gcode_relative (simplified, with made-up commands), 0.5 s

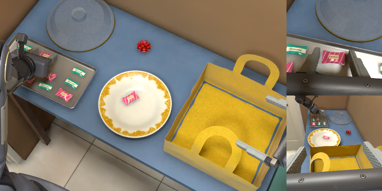R 503 -232 289, 8 93 -37, 99 -1 17, 110. L 449 405 27, 71 22 -67, 30 -96 0, 53. Camera 98 -222 1124, 34 25 -91, 58 -81 0

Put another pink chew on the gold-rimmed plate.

T2 G91 G1 X1.4 Y1.1 Z-5.2 A-0.4 B-0.3 C0.0 S50.3
